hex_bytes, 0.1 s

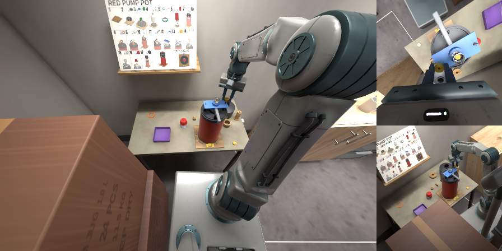R 201 447 495, -1 100 -1, -93 0 37, 24. Base. Head 2 54. Camera 1512, 0 81 58, 100 0 0

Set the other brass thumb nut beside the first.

8207B279E7FE7FF88FD73800800800800800
